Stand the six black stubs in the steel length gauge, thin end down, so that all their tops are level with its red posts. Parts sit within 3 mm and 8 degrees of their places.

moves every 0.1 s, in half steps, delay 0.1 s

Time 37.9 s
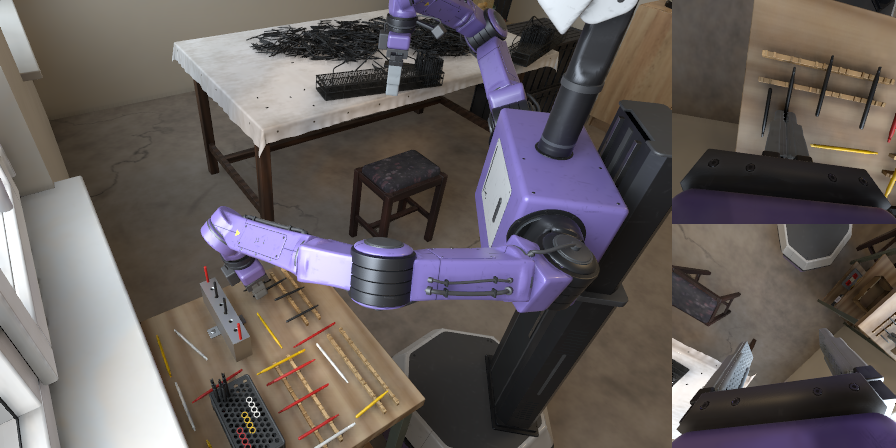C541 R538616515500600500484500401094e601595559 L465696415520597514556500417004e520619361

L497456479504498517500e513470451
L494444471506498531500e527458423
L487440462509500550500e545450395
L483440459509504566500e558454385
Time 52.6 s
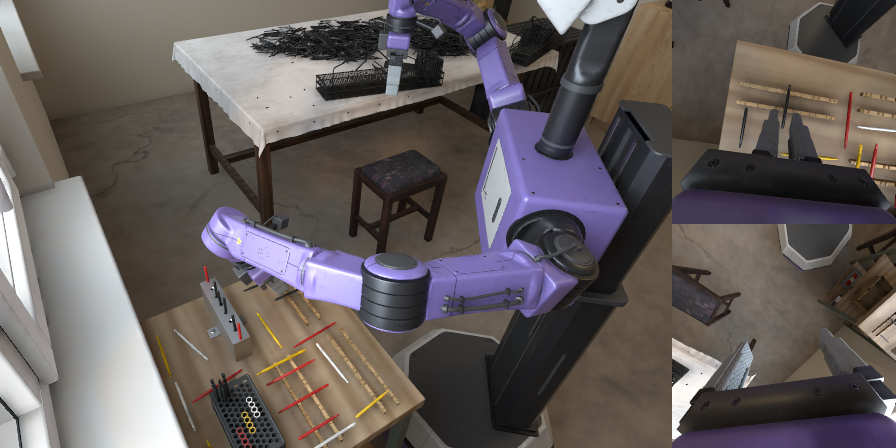C541 R538616516500600500484500401094e601595559 L476686412536590524555500416018e523617351

L500534498
L502524500
hold
L500504500
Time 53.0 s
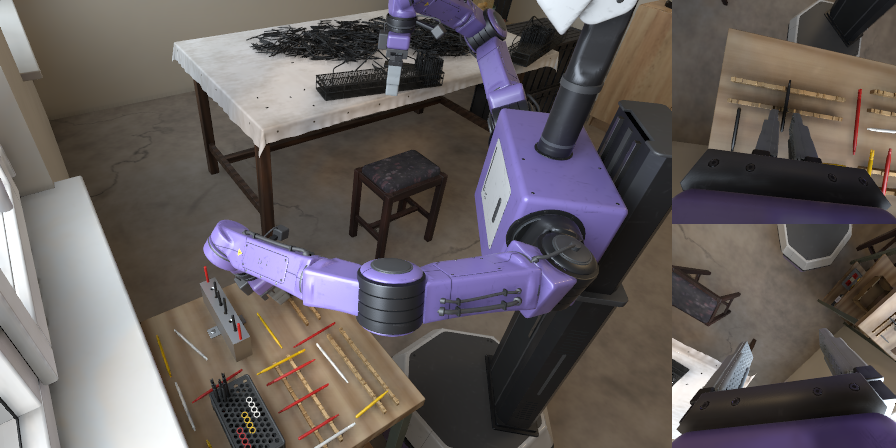C541 R538616515500600500484500401094e601595559 L477693411537590524555500416018e522620351

hold
hold
hold
L500500500500500500482
hold
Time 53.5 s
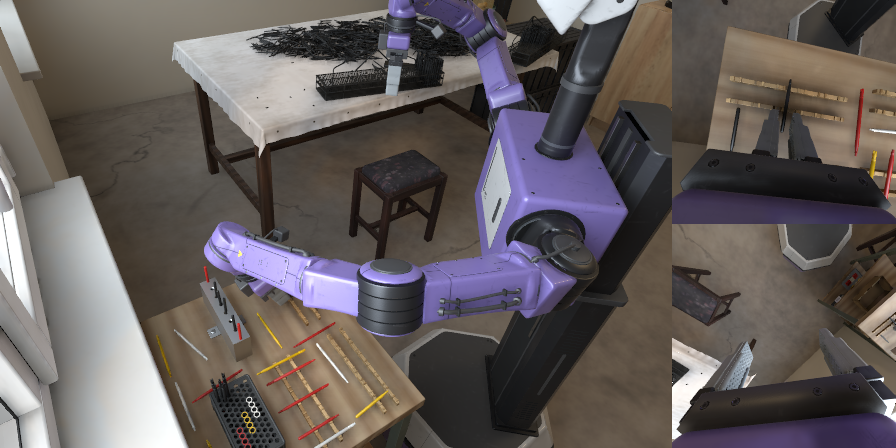C541 R538616515500600500484500401094e601595559 L477694411537590524555500416018e522620351

hold
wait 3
L498486500499500504500
L494472499497502510500
L480454497490504531500e513462480
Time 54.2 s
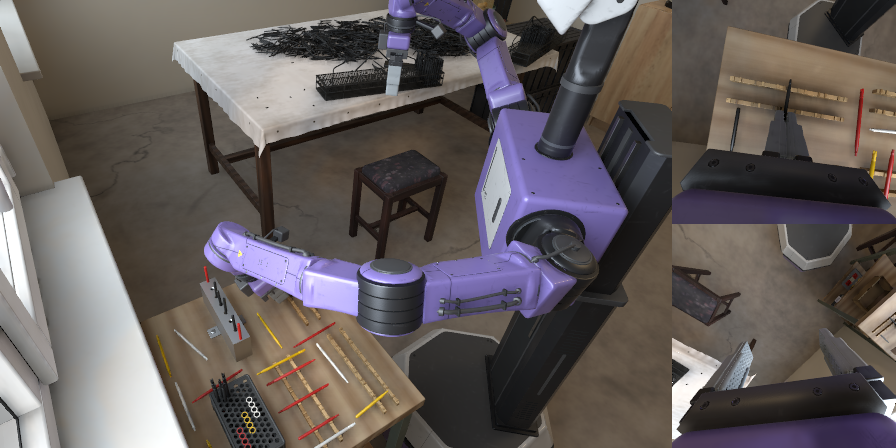C541 R538616515500600500484500401094e601595559 L477694411537590524555500416004e522620351

L467444493480506554500e522442471
L451438491471508579500e529428468
L439436488463510594500e531420478
L429436488456512601500e527426496
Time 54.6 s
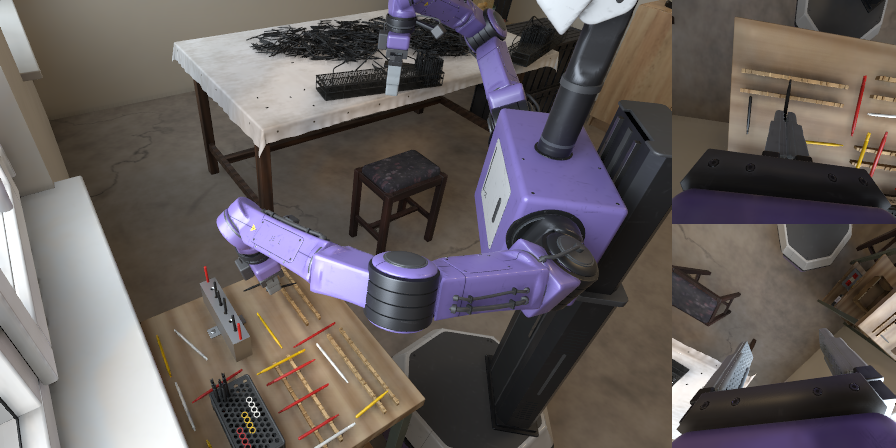C541 R538616515500600500484500401094e601595559 L472685410512598514552506415004e525611347

L421434487452512602500
L417436489448512602500
L417436489446510600500e502450557
L419442489449508592500e493470566
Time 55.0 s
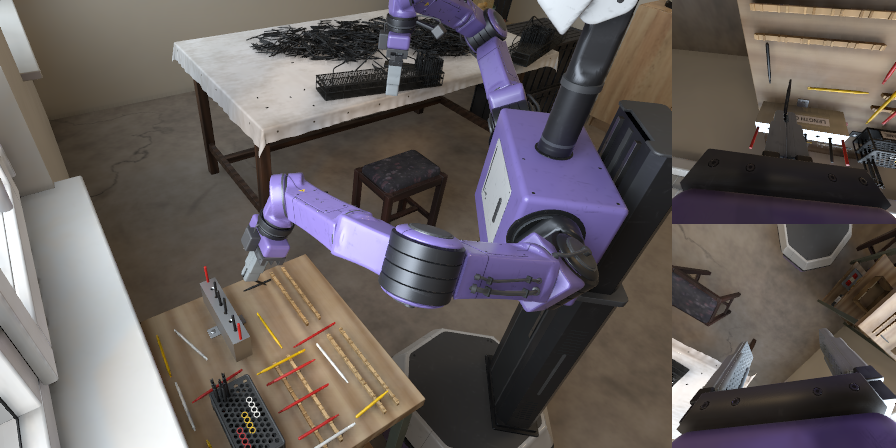C541 R538616515500600500484500401094e601595559 L459674408454588488541509409004e529599348

L423452489455504581500e485492567
L435472491468502558500
L451492491479502535500
hold
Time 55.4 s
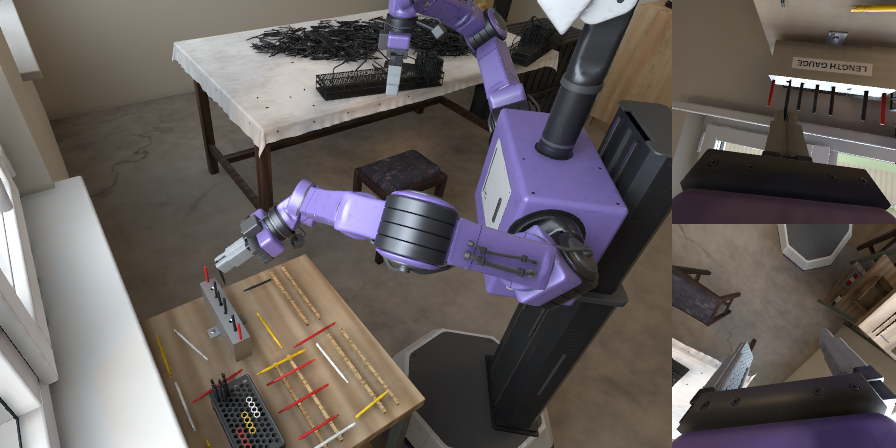C541 R538616516500600500484500401094e601595559 L446666406419551471534502406004e527595359

L489504494
hold
hold
hold
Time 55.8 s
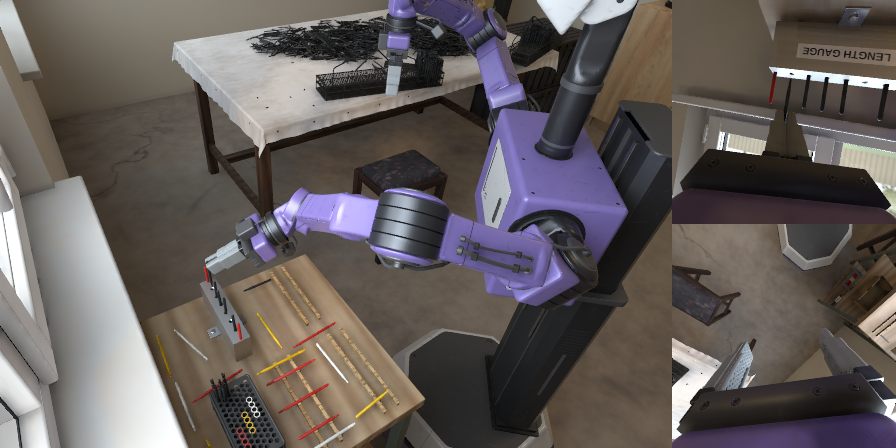C541 R538616515500600500484500401094e601595559 L443666405415544470534500406004e526597361

L498508500500498500500
L498516500
L498530500500498498500
L500538500
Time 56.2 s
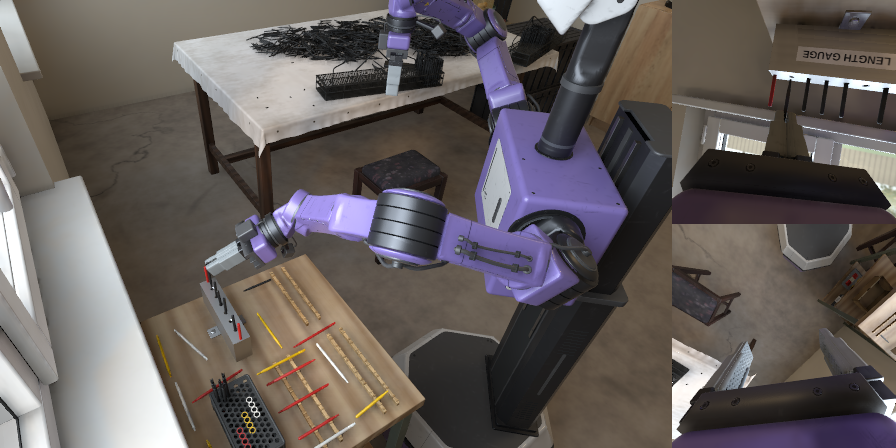C541 R538616515500600500484500401094e601595559 L442667405416544469535500406004e526597362

L500538500
L500534500
L500526500
L500516500
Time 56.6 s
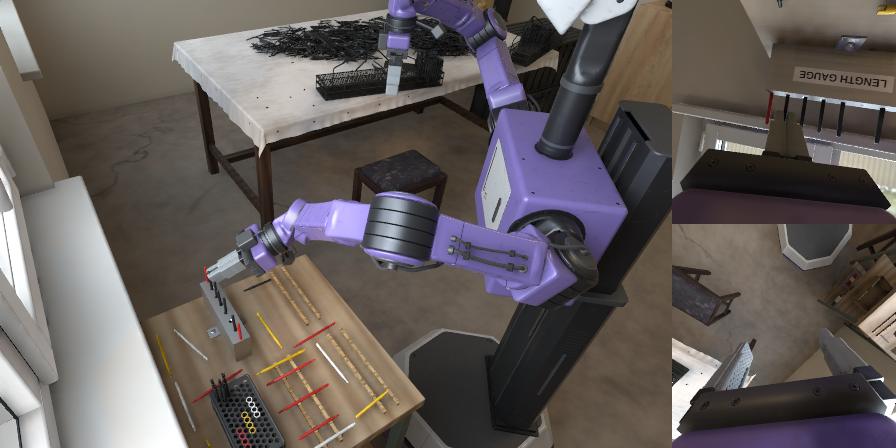C541 R538616515500600500484500401094e601595559 L442674405416545469535500406004e524600364

hold
L500504500
hold
hold
L500502500500500500510
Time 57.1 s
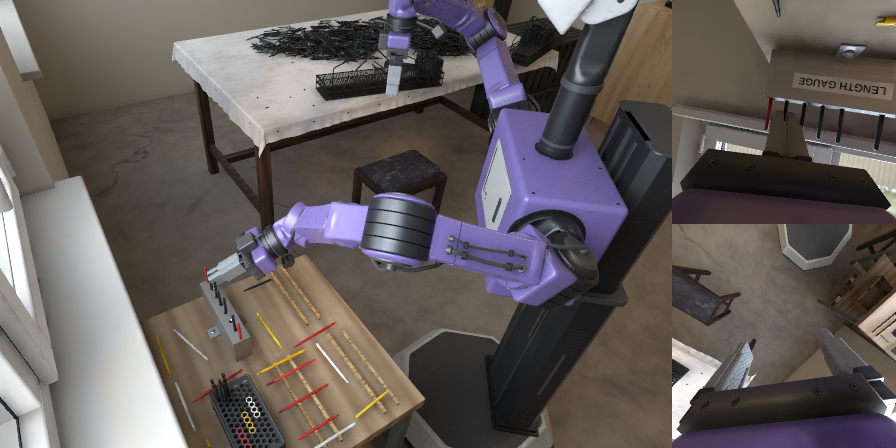C541 R538616515500600500484500401094e601595559 L442675405416544469535500406004e524601365

L500502500500500500509
hold
hold
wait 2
L510494503496502497500
